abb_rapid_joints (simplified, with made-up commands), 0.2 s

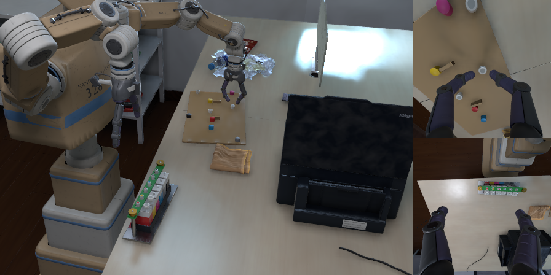R joints 153 36 -113 125 -75 49 85, 280 -247 385, 0 0 -100, 0 100 0, 126, tips 0 -74 146, 0 74 147. L joints 88 50 -127 46 -58 25 -100, 405 577 49, 0 0 -100, 97 -24 0, 27, tips 0 22 146, 0 -22 147. Torso joints 499. Base. Camera 748 -1296 1094, -20 81 -55, 97 25 2
T_ROB_R: MoveAbsJ [153.2,36.1,-112.5,125.1,-75.4,49.2,85.4], v10, fine, tool0;
T_ROB_R: g_MoveTo 126.1;
T_ROB_R: Set_thumb [0.0,-74.4,146.1];
T_ROB_R: Set_index [0.0,73.7,146.7];
T_ROB_L: MoveAbsJ [87.9,50.1,-126.6,45.6,-58.3,24.6,-100.3], v10, fine, tool0;
T_ROB_L: g_MoveTo 26.9;
T_ROB_L: Set_thumb [0.0,21.9,146.2];
T_ROB_L: Set_index [0.0,-21.6,146.7];
Set_torso [499.1];
Set_base [0.0,0.0,0.0];

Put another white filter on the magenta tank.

T_ROB_R: Set_index [0.0,73.6,146.8];
T_ROB_L: MoveAbsJ [84.8,48.3,-126.7,42.5,-56.1,26.0,-100.0], v80, fine, tool0;
T_ROB_L: g_MoveTo 26.8;
T_ROB_L: Set_index [0.0,-21.3,147.1];
Set_base [-0.1,0.1,0.0];
